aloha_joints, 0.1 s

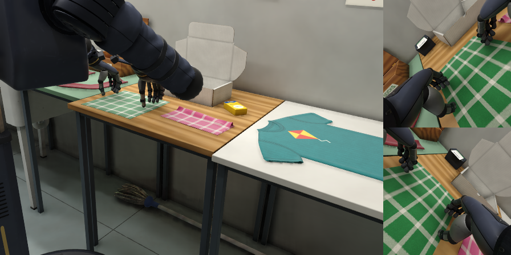R joints 54 1 -81 87 23 -74 58, 488 155 31, 0 0 -100, 89 45 0, 46, tips 15 16 125, 21 77 126, 4 77 126, -13 77 121, -27 79 109. L joints 55 81 -88 122 27 -47 72, 438 345 30, 0 0 -100, -100 -4 0, 46, tips 15 -16 124, 21 -77 125, 4 -77 125, -12 -78 122, -27 -79 109. Torso joints 702. Base. Camera -253 -834 445, 65 65 -39, 72 -69 6
[0.954, 1.407, -1.539, 2.137, 0.479, -0.815, 1.251, 0.48, 0.015, -0.016, 0.124, 0.021, -0.077, 0.125, 0.004, -0.077, 0.125, -0.012, -0.078, 0.122, -0.027, -0.079, 0.109, 0.950, 0.015, -1.421, 1.513, 0.400, -1.288, 1.015, 0.48, 0.015, 0.016, 0.125, 0.021, 0.077, 0.126, 0.004, 0.077, 0.126, -0.013, 0.077, 0.121, -0.027, 0.079, 0.109, 0.702, 0.000, 0.000, 0.000]

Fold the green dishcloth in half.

[0.921, 1.387, -1.549, 2.105, 0.429, -0.791, 1.284, 0.48, 0.015, -0.016, 0.124, 0.021, -0.077, 0.125, 0.004, -0.077, 0.125, -0.012, -0.078, 0.122, -0.027, -0.080, 0.109, 0.925, 0.010, -1.435, 1.482, 0.373, -1.252, 1.019, 0.48, 0.015, 0.016, 0.125, 0.021, 0.077, 0.126, 0.004, 0.077, 0.125, -0.013, 0.077, 0.121, -0.027, 0.080, 0.109, 0.702, 0.000, 0.000, 0.000]
